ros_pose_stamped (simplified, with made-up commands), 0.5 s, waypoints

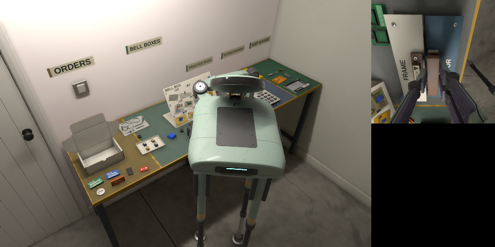R 615 -109 79, -11 13 -98, -76 -65 0, 22. Base. Camera -924 105 1221, 75 10 -65, 11 -99 -2
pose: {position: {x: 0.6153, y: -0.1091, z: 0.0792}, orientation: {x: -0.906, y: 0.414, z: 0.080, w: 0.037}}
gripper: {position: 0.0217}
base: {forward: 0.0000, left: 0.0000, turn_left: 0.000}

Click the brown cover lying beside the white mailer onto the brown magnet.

pose: {position: {x: 0.6154, y: -0.1088, z: 0.0673}, orientation: {x: -0.908, y: 0.410, z: 0.075, w: 0.037}}
gripper: {position: 0.0156}
base: {forward: -0.0004, left: 0.0003, turn_left: 0.000}
